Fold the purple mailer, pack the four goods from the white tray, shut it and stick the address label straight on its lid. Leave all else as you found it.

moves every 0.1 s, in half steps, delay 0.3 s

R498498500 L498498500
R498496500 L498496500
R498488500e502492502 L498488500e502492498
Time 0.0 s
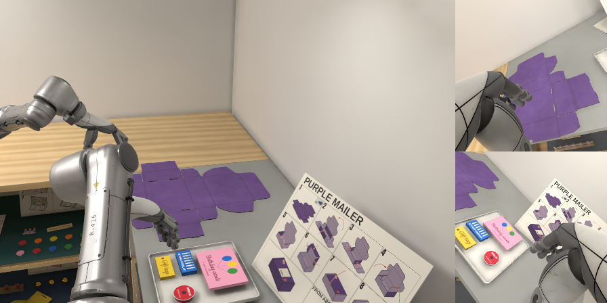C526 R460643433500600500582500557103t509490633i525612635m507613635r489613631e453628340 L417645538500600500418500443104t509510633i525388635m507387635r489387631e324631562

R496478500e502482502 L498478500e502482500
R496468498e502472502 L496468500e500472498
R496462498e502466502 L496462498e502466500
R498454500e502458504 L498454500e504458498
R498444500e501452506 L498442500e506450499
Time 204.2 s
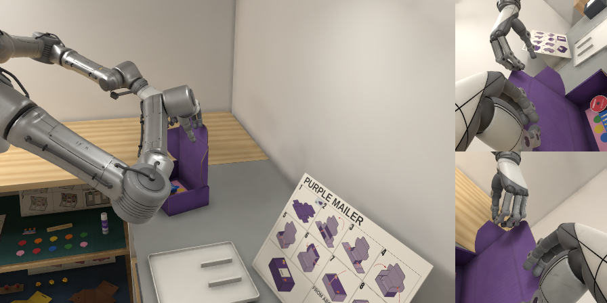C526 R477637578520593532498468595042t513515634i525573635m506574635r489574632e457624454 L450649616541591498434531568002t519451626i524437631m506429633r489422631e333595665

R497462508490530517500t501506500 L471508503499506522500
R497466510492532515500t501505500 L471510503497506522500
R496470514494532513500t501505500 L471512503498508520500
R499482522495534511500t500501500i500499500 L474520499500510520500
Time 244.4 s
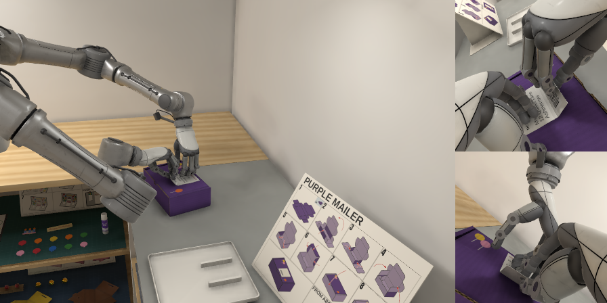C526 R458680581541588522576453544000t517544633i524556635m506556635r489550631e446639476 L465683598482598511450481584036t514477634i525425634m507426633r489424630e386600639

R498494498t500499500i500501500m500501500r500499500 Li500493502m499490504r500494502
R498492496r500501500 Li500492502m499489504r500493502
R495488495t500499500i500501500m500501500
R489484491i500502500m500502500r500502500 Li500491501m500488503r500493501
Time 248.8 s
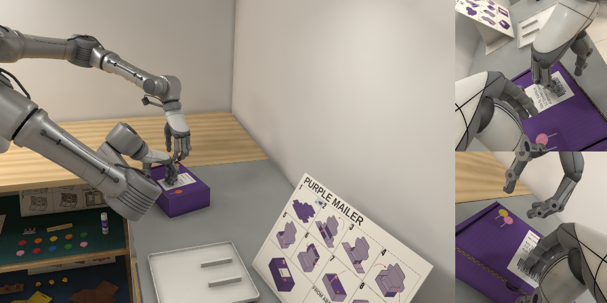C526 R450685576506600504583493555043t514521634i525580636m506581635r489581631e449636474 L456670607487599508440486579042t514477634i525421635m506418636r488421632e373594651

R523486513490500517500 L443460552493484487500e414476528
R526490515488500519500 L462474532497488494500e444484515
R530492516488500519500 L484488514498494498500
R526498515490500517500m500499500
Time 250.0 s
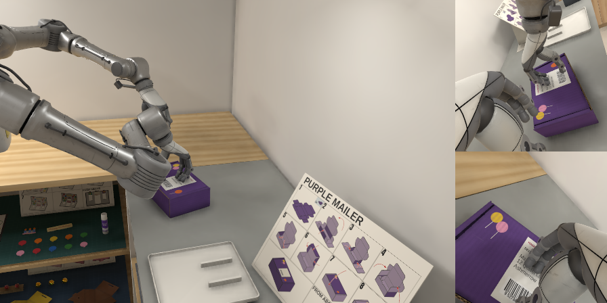C526 R459683582484598490582519554042t514521634i525579635m506580635r489581631e454627484 L439658625500600500425500566040t514477634i525421635m506421635r488421632e341583665

R493486493i500505502m501504501
R495466487498498500500i500505502
R498450480503496494500m500501500
R499446460509494489500i500499499m500499500
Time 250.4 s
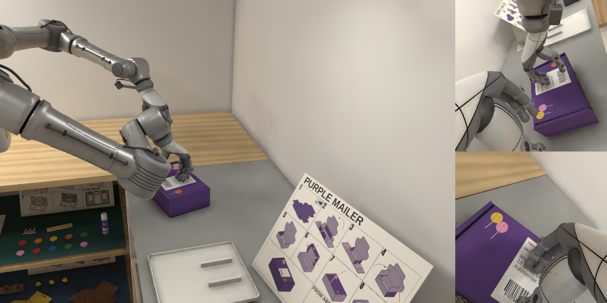C526 R459683582484598489582520554042t514521634i525579635m506580635r489581631e454627484 L440658625500600500425500566040t514477634i525421635m506421635r488421632e341584665

R501446440516490482500i500498499e519486422
R503448426519486476500
R502448420521484476500i500499500
R502450420521484476500
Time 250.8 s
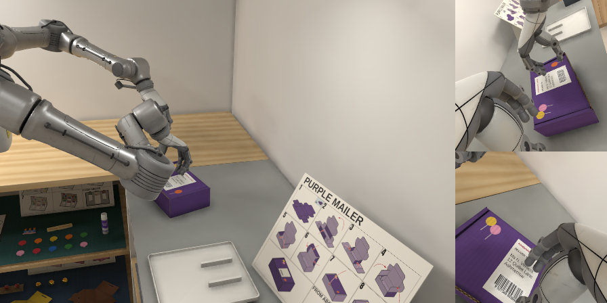C526 R459673577489599493581513557045t514521634i525582636m507581636r489581631e456625479 L440658625500600500425500566040t514477634i525421635m506421635r488421632e341584666

R503450422521486474500
R502454430519488476500
R501462442514490482500e492482416
R501474460510492487500
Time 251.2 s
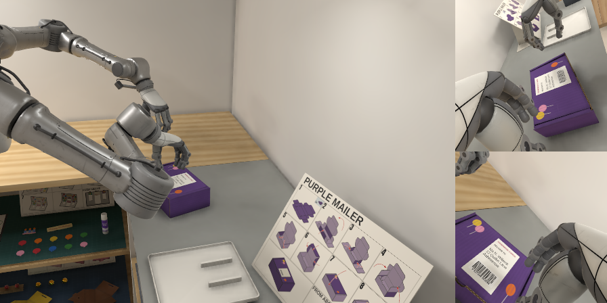C526 R460662562507599508574489566044t514521634i525581636m507581636r489581631e458623457 L440658625500600500425500566040t514477634i525421635m506421635r488421632e341584665

R500488480
hold
R498500500
hold
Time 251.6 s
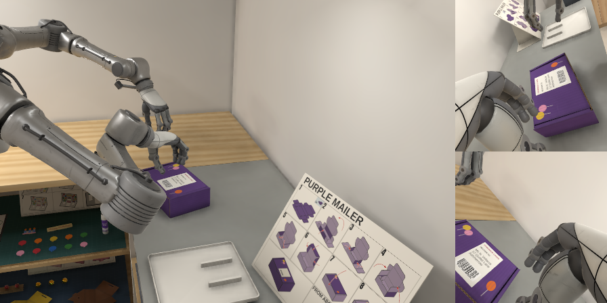C526 R461656552519597518568474569044t514521634i525581636m507581636r489581631e456620440 L440658625500600500425500566040t514477634i525421635m506421635r488421632e341584666

hold
hold
R497498496 L498498496
R497498496
R497498496
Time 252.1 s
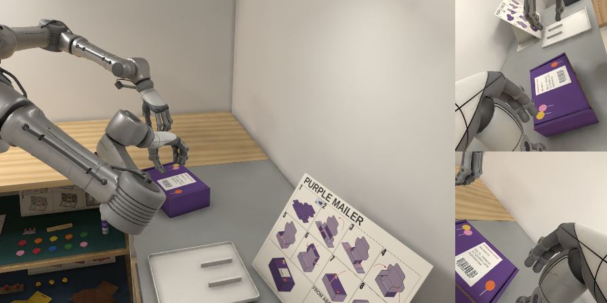C526 R461656552519597518568474569044t514521634i525581636m507581636r489581631e456620439 L440658625500600500425500566040t514477634i525421635m506421635r488421632e341584665

hold
hold
hold
hold
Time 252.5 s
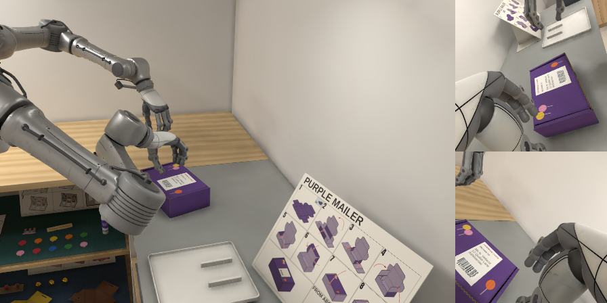C526 R461656552519597518568474569044t514521634i525581636m507581636r489581631e455620439 L440658625500600500425500566040t514477634i525421635m506421635r488421632e341584665

hold
hold
hold
hold
